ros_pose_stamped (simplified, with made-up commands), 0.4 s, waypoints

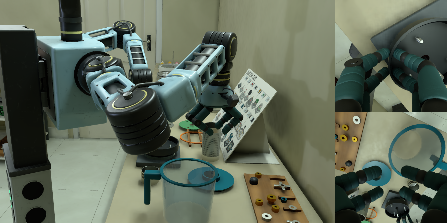R 291 -391 216, 0 0 -100, -98 18 0, 24, tips 19 -20 109, 19 20 109, -19 20 109, -19 -20 109. L 289 -4 63, 3 -5 -100, 51 -86 6, 2, tips 18 9 131, 19 -10 131, -19 -10 131, -19 9 131. Base. Camera -199 -992 521, 48 82 -31, 87 -50 2
right_pose: {position: {x: 0.2905, y: -0.3907, z: 0.2158}, orientation: {x: -0.642, y: 0.767, z: -0.002, w: 0.001}}
right_gripper: {position: 0.0242}
right_thumb: {thumb_x: 0.0186, thumb_y: -0.0201, thumb_z: 0.1093}
right_index: {index_x: 0.0186, index_y: 0.0203, index_z: 0.1090}
right_middle: {middle_x: -0.0186, middle_y: 0.0201, middle_z: 0.1093}
right_ring: {ring_x: -0.0186, ring_y: -0.0198, ring_z: 0.1094}
left_pose: {position: {x: 0.2889, y: -0.0036, z: 0.0629}, orientation: {x: 0.964, y: 0.263, z: 0.007, w: 0.030}}
left_gripper: {position: 0.0022}
left_thumb: {thumb_x: 0.0182, thumb_y: 0.0087, thumb_z: 0.1311}
left_index: {index_x: 0.0186, index_y: -0.0097, index_z: 0.1308}
left_middle: {middle_x: -0.0186, middle_y: -0.0097, middle_z: 0.1308}
left_ring: {ring_x: -0.0186, ring_y: 0.0092, ring_z: 0.1310}
base: {forward: 0.0000, left: 0.0000, turn_left: 0.000}

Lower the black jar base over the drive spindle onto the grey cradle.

right_pose: {position: {x: 0.2905, y: -0.3909, z: 0.2157}, orientation: {x: -0.642, y: 0.767, z: -0.002, w: 0.001}}
right_thumb: {thumb_x: 0.0186, thumb_y: -0.0196, thumb_z: 0.1093}
right_index: {index_x: 0.0186, index_y: 0.0202, index_z: 0.1090}
right_middle: {middle_x: -0.0186, middle_y: 0.0203, middle_z: 0.1095}
right_ring: {ring_x: -0.0186, ring_y: -0.0201, ring_z: 0.1095}
left_pose: {position: {x: 0.2889, y: -0.0036, z: 0.0624}, orientation: {x: 0.964, y: 0.263, z: 0.007, w: 0.031}}
left_gripper: {position: 0.0235}
left_thumb: {thumb_x: 0.0182, thumb_y: 0.0197, thumb_z: 0.1309}
left_index: {index_x: 0.0186, index_y: -0.0202, index_z: 0.1307}
left_middle: {middle_x: -0.0186, middle_y: -0.0202, middle_z: 0.1308}
left_ring: {ring_x: -0.0186, ring_y: 0.0202, ring_z: 0.1309}
base: {forward: 0.0001, left: -0.0001, turn_left: 0.000}
